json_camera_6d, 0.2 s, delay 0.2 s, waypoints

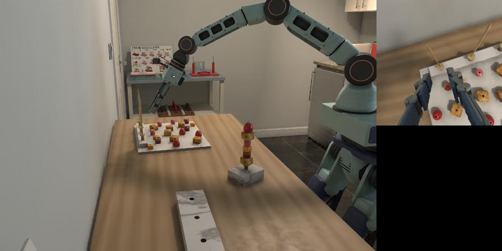R -140 -76 1311, -49 85 20, -14 -30 94, 34. Base. Camera 504, -1 -95 -31
{"arm": {"position": [-0.140, -0.076, 1.311], "rotation": [-0.858, -0.439, -0.266, -0.138, -0.303, 0.943], "gripper": 0.034}, "base": [0.000, 0.000, 0.000]}

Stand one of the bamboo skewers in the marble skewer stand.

{"arm": {"position": [-0.144, -0.073, 1.310], "rotation": [-0.851, -0.450, -0.270, -0.138, -0.304, 0.943], "gripper": 0.034}, "base": [0.000, 0.000, 0.000]}
